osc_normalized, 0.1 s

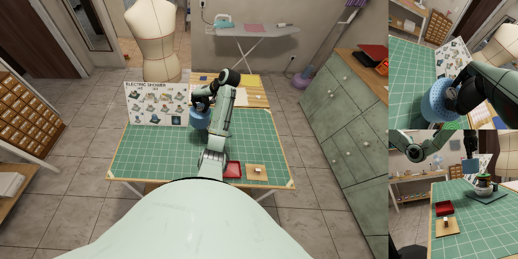R 685 -1 1137, -1 0 -100, 57 82 0, 20, tips 19 29 148, 21 83 150, 8 54 76, -14 52 68. Camera 103 3 1750, 58 3 -81, 5 -100 0

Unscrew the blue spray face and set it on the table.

[-0.023, 0.058, -0.122, -0.001, 0.001, -0.061, 0.90, 0.000, 0.000, 0.000, 0.000, 0.000, 0.000, 0.000, 0.000, 0.000, 0.000, 0.000, 0.000]
